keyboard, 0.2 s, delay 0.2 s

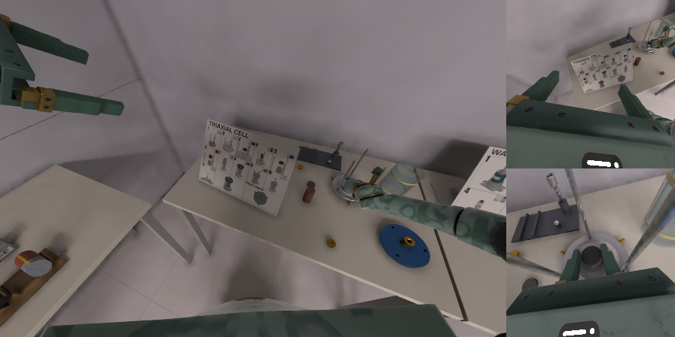R 448 590 465, 28 56 78, 94 -2 -33, 36. L -246 99 278, 42 57 71, 62 40 -68, 110. Base. Camera 1511, 0 73 68, 100 0 0

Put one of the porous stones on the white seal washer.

R> f1 x10
